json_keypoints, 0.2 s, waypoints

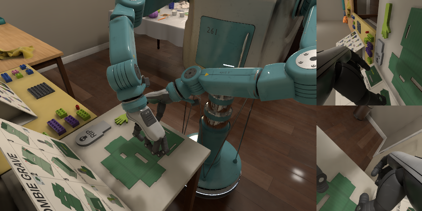R 558 19 893, 10 -16 -98, 2 99 -16, 28, tips 16 17 107, 16 77 107, 6 44 74. L 488 -71 890, 73 -1 -68, 1 100 0, 44, tips 15 -7 125, 15 -87 125, 6 -44 74. Base. Camera 805 279 1337, -59 -52 -62, -66 76 -1
{"right": {"points": [545.2, 37.7, 1010.9, 557.0, -5.1, 896.9, 558.2, 42.6, 889.3], "thumb": [16.1, 17.2, 106.5], "index": [16.2, 77.4, 107.5], "middle": [6.2, 43.8, 74.2]}, "left": {"points": [400.6, -70.1, 971.8, 488.4, -39.2, 889.7, 487.9, -102.9, 889.8], "thumb": [15.3, -6.8, 124.7], "index": [15.2, -87.4, 125.5], "middle": [6.1, -43.7, 74.4]}, "base": [0.0, 0.0, 0.000]}

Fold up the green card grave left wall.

{"right": {"points": [545.2, 37.6, 990.9, 557.0, -5.2, 876.9, 558.2, 42.7, 869.3], "thumb": [16.0, 17.3, 106.6], "index": [16.2, 77.4, 107.4], "middle": [6.2, 43.9, 74.2]}, "left": {"points": [400.5, -70.2, 950.7, 488.4, -39.1, 868.7, 487.9, -103.1, 868.8], "thumb": [15.3, -6.7, 124.7], "index": [15.1, -87.6, 125.5], "middle": [6.1, -43.7, 75.1]}, "base": [-0.1, 0.0, 0.000]}
